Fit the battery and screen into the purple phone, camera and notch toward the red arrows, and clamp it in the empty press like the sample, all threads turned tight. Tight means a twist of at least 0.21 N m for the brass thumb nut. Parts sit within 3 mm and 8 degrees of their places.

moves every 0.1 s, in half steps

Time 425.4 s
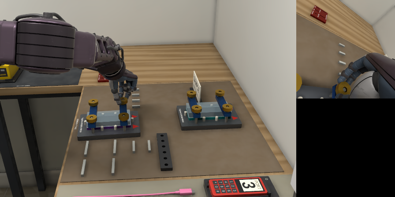C529 R477619465499600500541501591017t510525604i521551605m505557605r492533550l482533546e456549383

R504498500500556500500t507530487i497484494m500482493r500501498
R507498499501556498500m500481492l500501498
R507498499501556498500
R507500499498554499500
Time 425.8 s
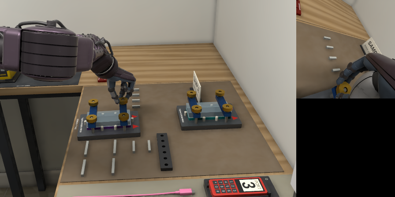C529 R477619466499600501573500568015t509525603i522548604m508558605r492534548l482534543e457553384

R508500497498546499500t508529487i496489495m497480491r500501499l500501499
R508498497498528499500
Rt512530486
R507500494
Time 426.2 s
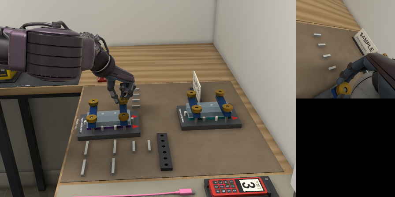C529 R477619466499600500583500556015t508525603i522547604m509558605r492535547l482535543e458555387

Rt514530486m495480491r499501499
Rt512525491i497491497m495482493
Rt505510498i498497499m498493498r500501500
Rt500499500i500501500m502500500r501499501
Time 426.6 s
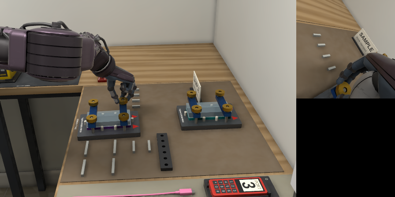C529 R477619466500600500583500556017t508524604i522548605m507558606r492536547l482535542e458555387

Rt500498500i500503500m501503500
Rt500496499i500504499m502505499
Rt502491499i500514499m500511499r500500502l500500502
R498500499500502500500t503491500i499515499m498506499r499499503l500499502
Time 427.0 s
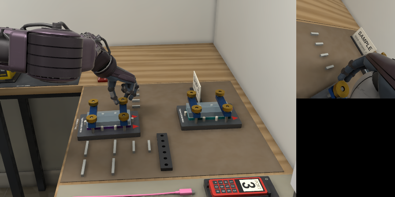C529 R478619465500600500583500555028t508519603i523556605m509564605r492535548l482535543e458554387

Rt503495501i497513500m497501500l500498505
Rt502499501i498503501r500499505l500499503
Rt502501501m498497501
Ri499497500m499499500l501500501
